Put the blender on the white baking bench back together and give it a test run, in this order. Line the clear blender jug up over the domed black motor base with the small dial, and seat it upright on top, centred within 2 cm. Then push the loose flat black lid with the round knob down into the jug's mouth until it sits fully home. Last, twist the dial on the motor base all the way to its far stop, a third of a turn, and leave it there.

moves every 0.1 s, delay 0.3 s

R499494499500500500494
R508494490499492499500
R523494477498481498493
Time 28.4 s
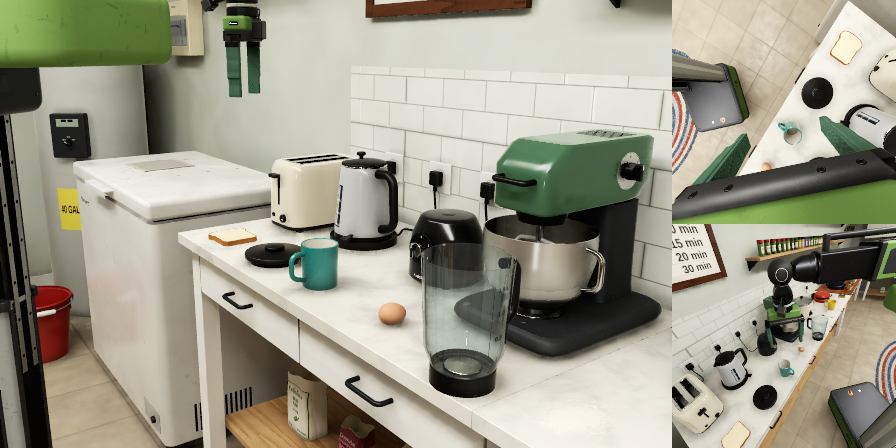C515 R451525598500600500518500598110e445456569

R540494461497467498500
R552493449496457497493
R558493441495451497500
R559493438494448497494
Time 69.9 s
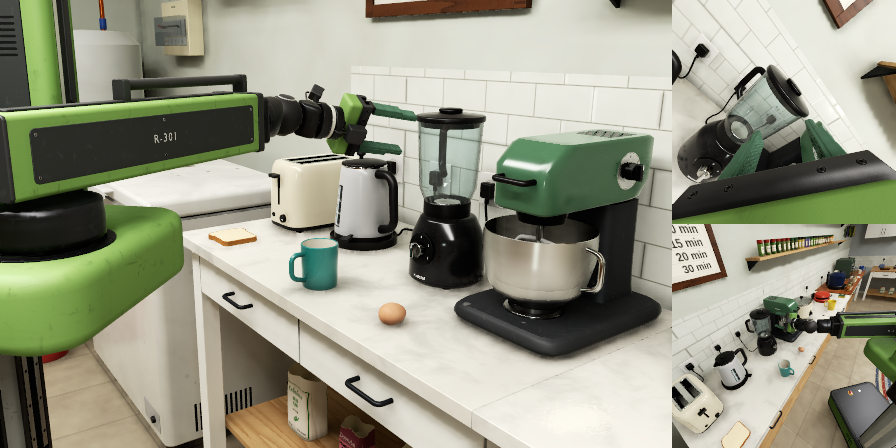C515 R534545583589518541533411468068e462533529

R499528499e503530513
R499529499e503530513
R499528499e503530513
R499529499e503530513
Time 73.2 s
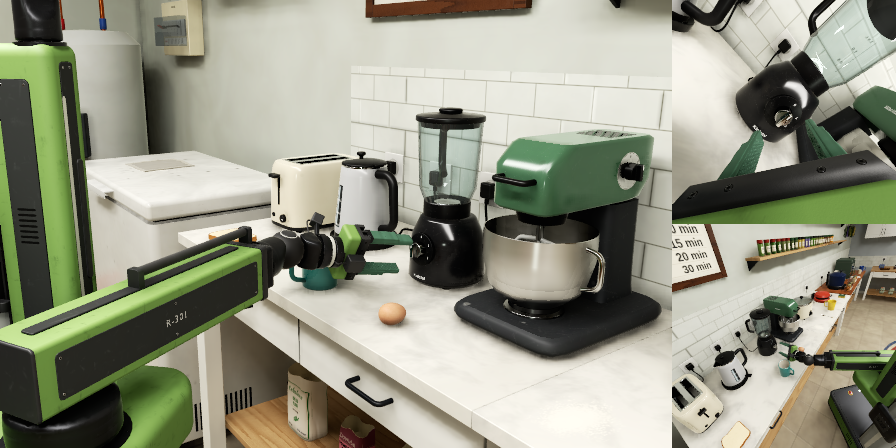C515 R534607583590516542531411467068e462595530

R514496510
R520496514
R520495514
R517495512
R513495510500500500460
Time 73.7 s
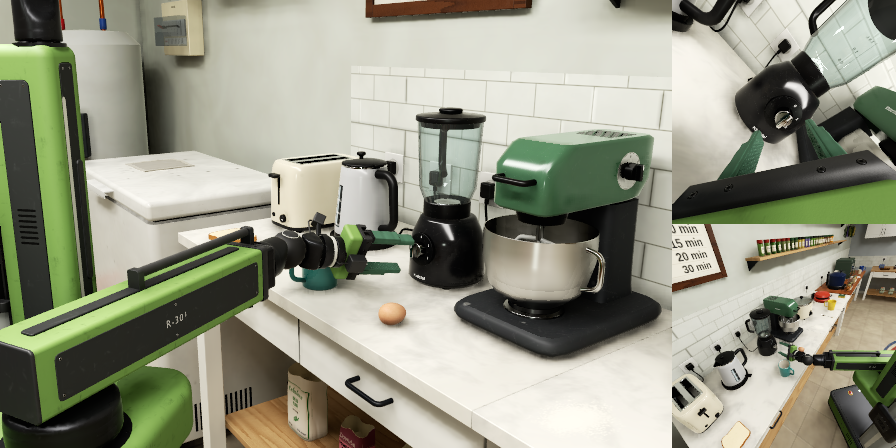C515 R537607585590516541532411467068e465594533

R508495506500500500460
R504495503500500500460
R501495500500500500460
R500495499500500500462
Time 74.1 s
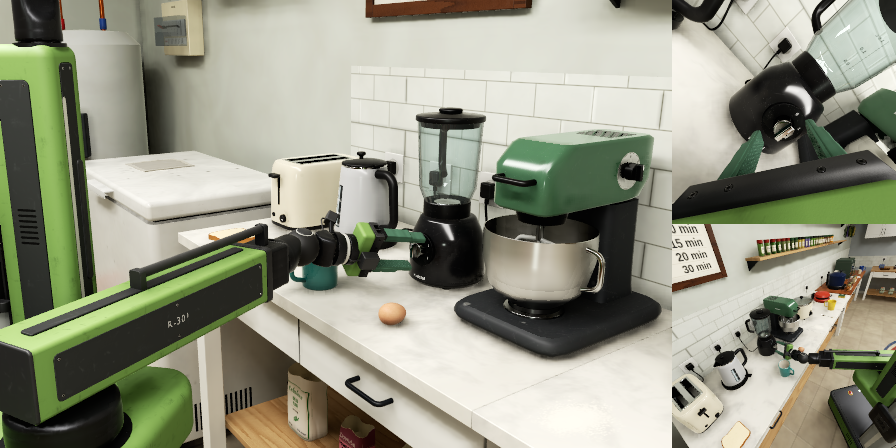C515 R542607589590516541532411467059e470594537

hold
R499496500502500501500
R499496500509498504500
R499496500517496508500
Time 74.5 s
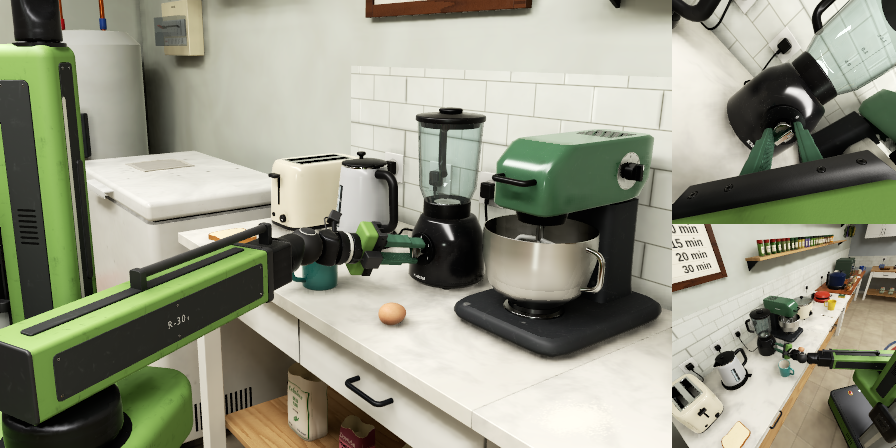C515 R543606589590516541531411467033e470594537

R499496500524496512500
R499496500529497515500
R499497500530498517500
R499496500531499519500
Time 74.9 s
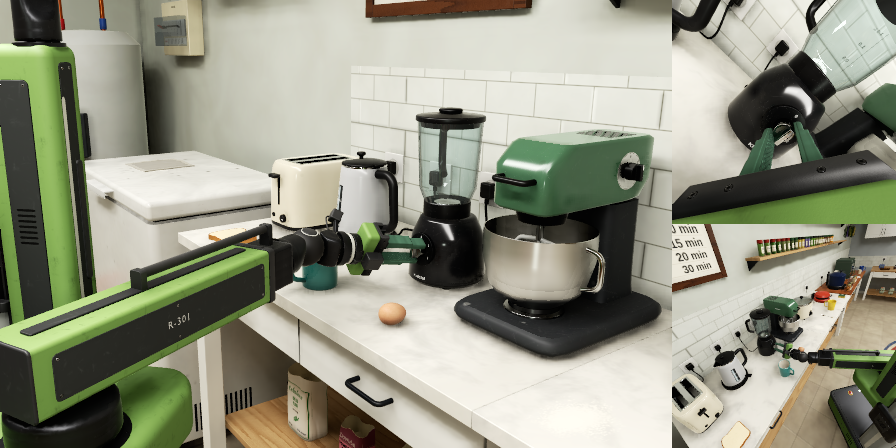C515 R543607590587516546538418457033e471594534

R499496500531500519500
R499496500531501520500
R499496500530502520500
R499496500530502521500
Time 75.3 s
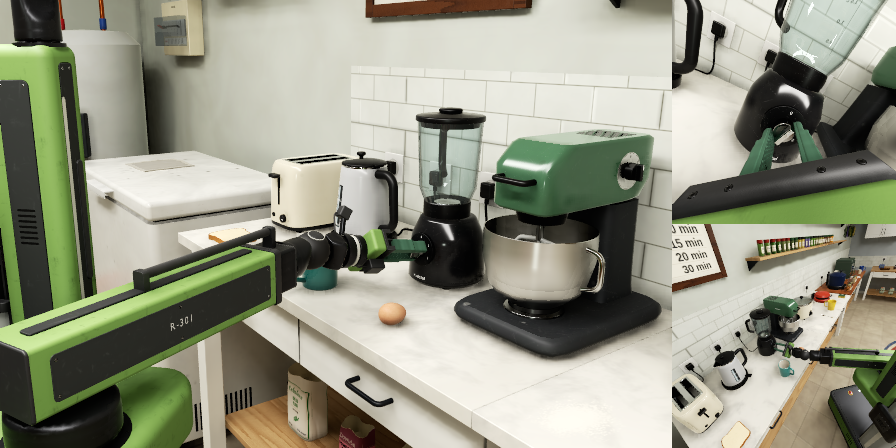C515 R543607590583517554553446435032e473594530

R499496500530502521500
R499496500529502521500
R499496500529502521500
R499496500528502521500
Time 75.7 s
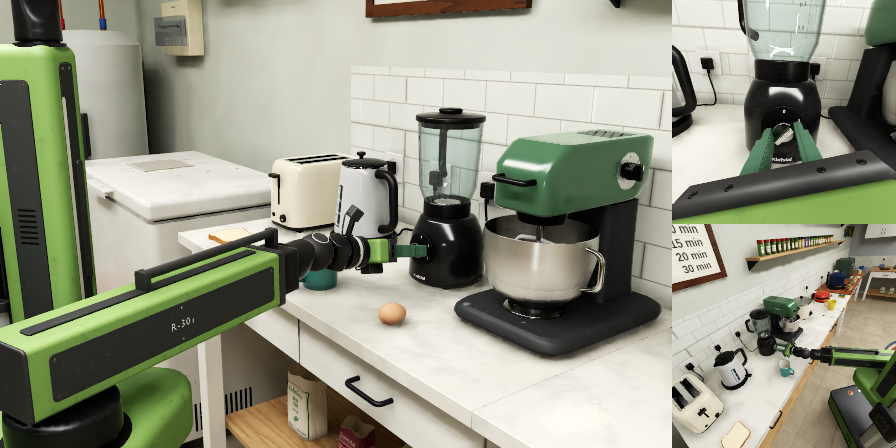C515 R543607590580517558560483422032e475594528

R499496500528502522500
R499496500528502522500
R499496500528502523500
R499495500528501523500
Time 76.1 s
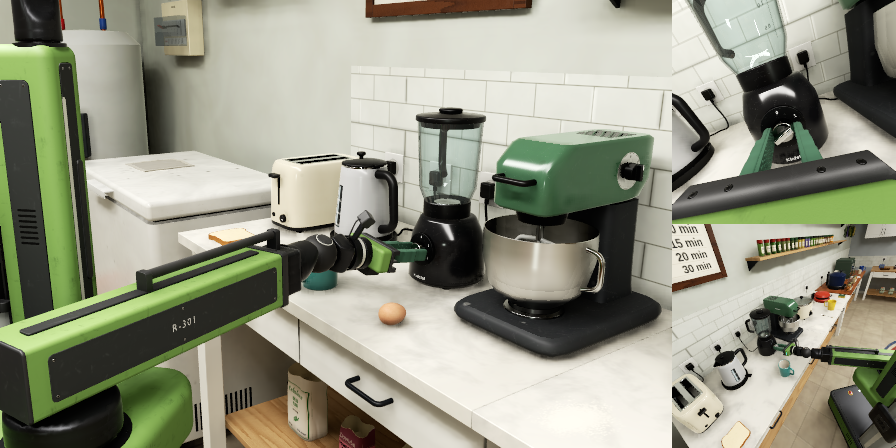C515 R543607590577517561557522421032e476594526

R499495500527500523500
R499495500527500523500
R499495500526498523500
R499495500524497523500
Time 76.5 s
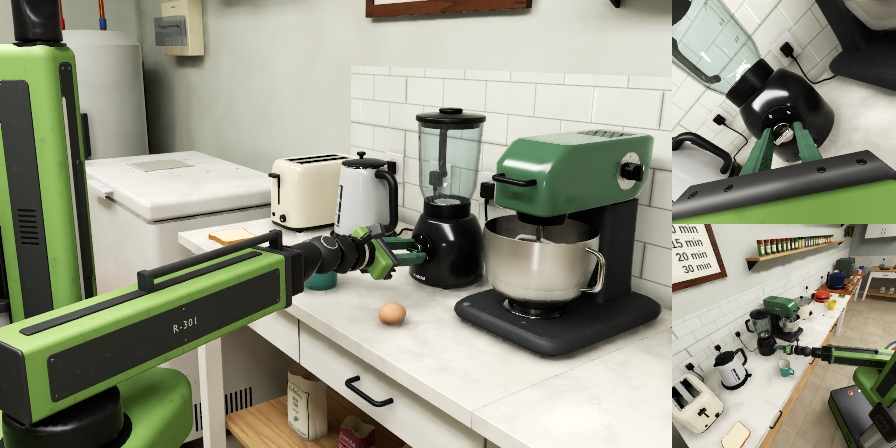C515 R542607591574517565546559433032e477594524

R499495500520496519500
R499495500515497515500
R499495500509498509500
hold
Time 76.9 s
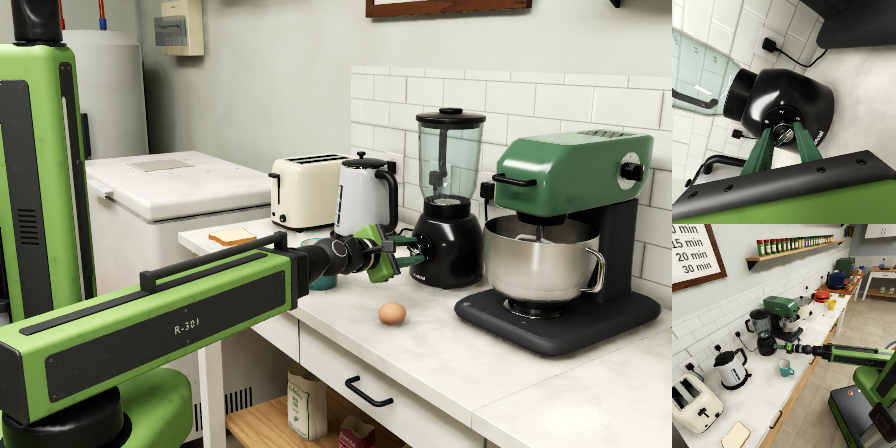C515 R542606591568516571529584453032e480594520

hold
hold
hold
hold
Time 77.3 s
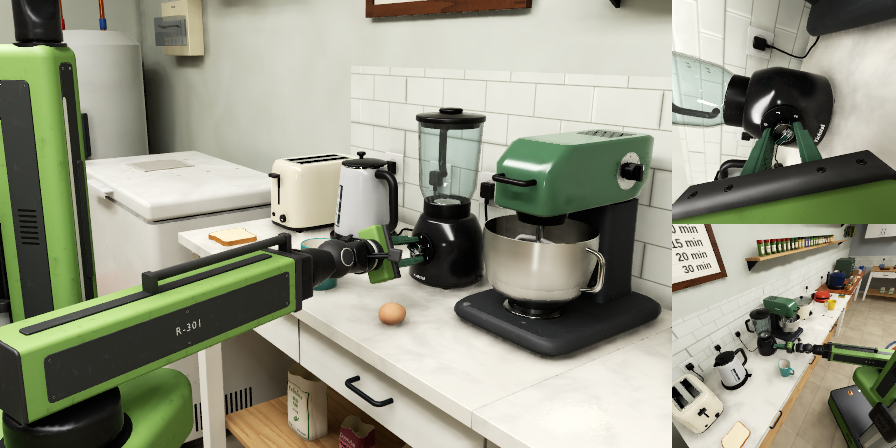C515 R542606591566516574523589460032e482595519

hold
hold
hold
hold
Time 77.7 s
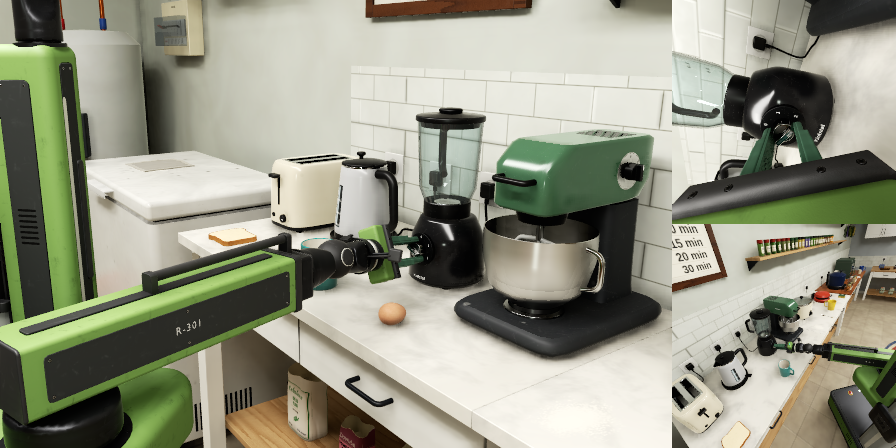C515 R542606591566516574523589460032e482594519

hold
hold
hold
hold
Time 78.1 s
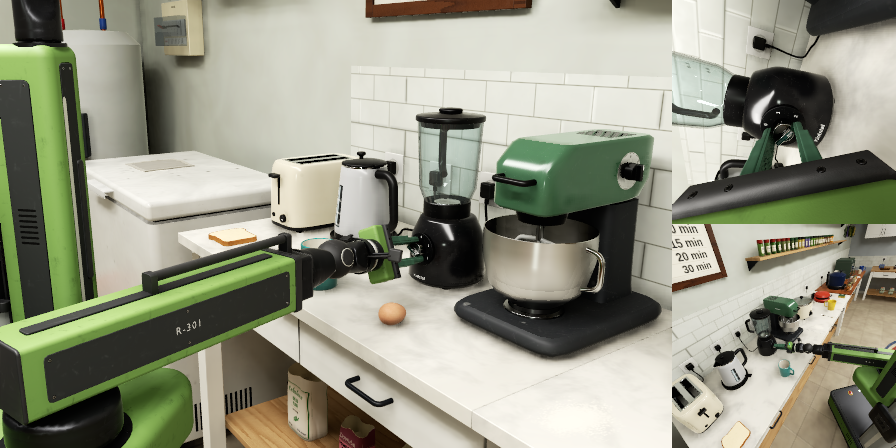C515 R542606591566516574523589460032e482594519

R500495500500499500540
R500495500500499500540
R500496499500500500537
R500497499500500500500
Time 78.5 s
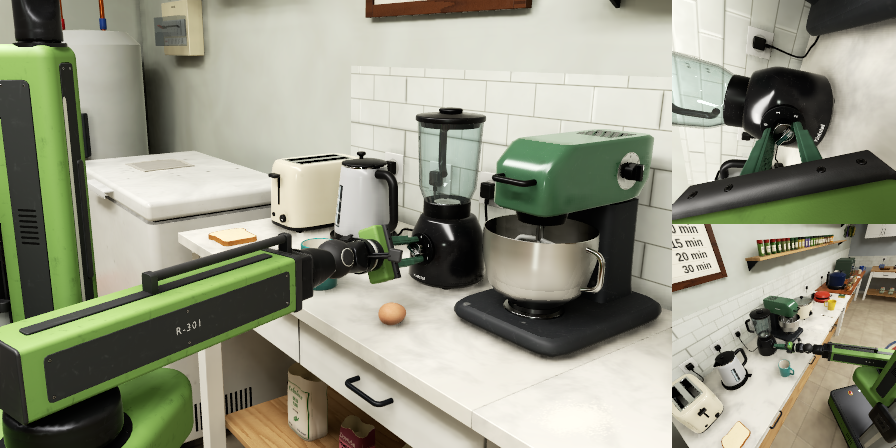C515 R542606591566516574523589461039e482594519

hold
hold
hold
R500491494502500499500
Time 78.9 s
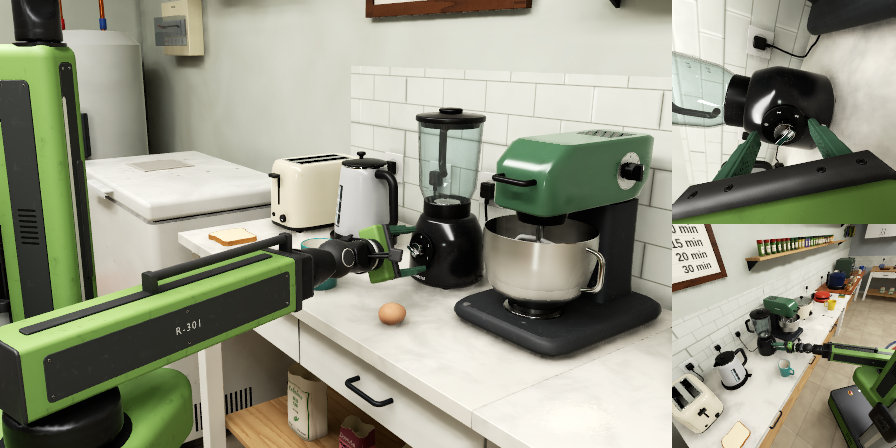C515 R542606591565516574523589461076e482594519

R503483487505500497500
R505476483507500495500
R507474483508500494500
R509475485507500494500
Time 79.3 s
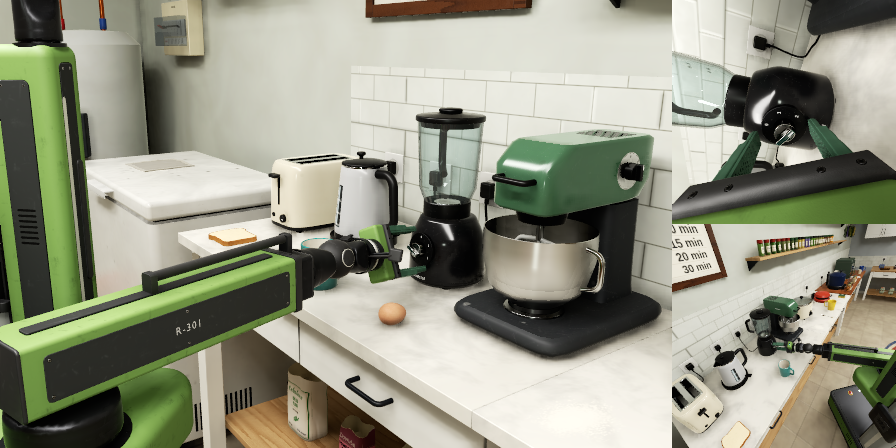C515 R542605590566514574523589462076e482594518

R511475485507501494500
R512475485507500495500
R512473483508499494500
R515464476511494492500
